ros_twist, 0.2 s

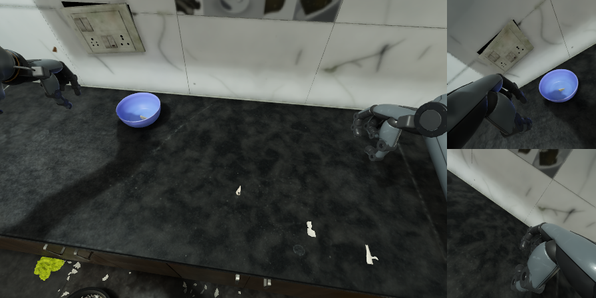R 558 -398 192, -5 15 -99, 99 10 -4, 17, tips 17 23 107, 26 70 109, 6 44 75, -13 40 67. L 610 325 206, 7 1 -100, -98 -18 -7, 17, tips 17 -23 124, 26 -70 125, 6 -44 75, -13 -40 66. Camera 211 -139 584, 60 9 -80, 14 -99 -1

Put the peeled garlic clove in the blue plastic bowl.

right_twist: {linear: {x: -0.001, y: -0.001, z: 0.000}, angular: {x: 0.00, y: 0.00, z: 0.00}}
right_gripper: {position: 0.017}
right_thumb: {thumb_x: 0.000, thumb_y: 0.000, thumb_z: 0.000}
right_index: {index_x: 0.000, index_y: 0.000, index_z: 0.000}
right_middle: {middle_x: 0.000, middle_y: 0.000, middle_z: 0.000}
right_ring: {ring_x: 0.000, ring_y: 0.000, ring_z: 0.000}
left_twist: {linear: {x: -0.028, y: 0.024, z: 0.008}, angular: {x: 0.00, y: 0.00, z: 0.00}}
left_gripper: {position: 0.017}
left_thumb: {thumb_x: 0.000, thumb_y: 0.000, thumb_z: 0.000}
left_index: {index_x: 0.000, index_y: 0.000, index_z: 0.000}
left_middle: {middle_x: 0.000, middle_y: 0.000, middle_z: 0.000}
left_ring: {ring_x: 0.000, ring_y: 0.000, ring_z: 0.000}
